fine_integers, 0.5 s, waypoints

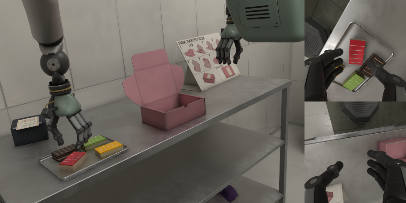R 416 -264 997, 1 18 -98, 4 98 18, 53, tips 0 -36 145, 23 35 147, 0 35 146, -23 34 147. L 461 460 882, -1 0 -100, 83 55 0, 53, tips 0 36 145, 23 -35 146, 0 -35 146, -23 -35 146. Base. Camera -317 743 1214, 76 -59 -29, -63 -77 -10
41600,-26417,99740,562,31228,2769,5321,0,-3633,14451,2303,3480,14669,0,3458,14629,-2303,3431,14679,46107,46032,88241,-14814,-27602,-1,5314,0,3606,14467,2303,-3478,14640,0,-3478,14647,-2303,-3477,14640,0,0,0

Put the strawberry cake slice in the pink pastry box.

41599,-26449,99752,562,31229,2774,5379,0,-3674,14456,2303,3539,14673,0,3494,14633,-2303,3467,14684,46480,46474,81906,-14932,-27539,-8,5373,0,3648,14472,2303,-3525,14630,0,-3506,14630,-2303,-3508,14631,9,5,4
